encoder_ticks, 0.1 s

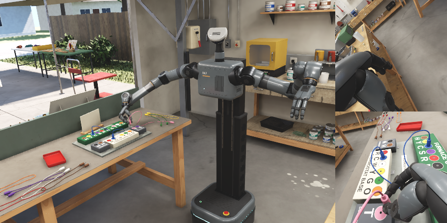R joints -10 74 -14 61 -36 57 149, 450 -535 92, 1 72 -70, 96 -19 -19, 2, tips 16 33 123, 24 58 125, 6 45 64, -14 43 56. L joints -30 64 65 106 86 -92 -12, 332 635 359, 0 0 -100, -100 0 0, 96, tips 17 13 122, 29 -106 123, 6 -107 125, -18 -107 121. Torso joints 758. Base. Camera 1761 1093 879, -69 -65 -33, -67 74 -6
1929,2893,1888,2737,1641,2694,3739,2,16,33,123,24,58,125,6,45,64,-14,43,56,1706,2780,2791,3258,3029,1007,1907,96,17,13,122,29,-106,123,6,-107,125,-18,-107,121,758,0,0,2048

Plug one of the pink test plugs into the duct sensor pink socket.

1926,2894,1889,2742,1641,2691,3740,0,20,43,121,23,49,122,6,45,64,-13,42,56,1706,2780,2791,3258,3029,1007,1906,96,17,13,122,29,-106,124,6,-107,125,-18,-107,121,758,0,0,2048
